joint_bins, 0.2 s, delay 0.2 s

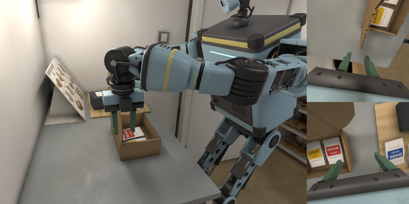R joints 93 47 -75 113 67 -91 66, 490 -219 923, 20 -2 -98, -4 -100 2, 98. L joints 111 17 -83 58 86 -96 -53, 623 143 992, -3 1 -100, -100 8 3, 40. Torso joints 445. Base. Camera 770 657 1301, -39 -84 -38, -91 40 5

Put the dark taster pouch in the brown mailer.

122 157 131 128 134 143 99 228 128 128 128 128 128 128 128 93 128 128 128 128
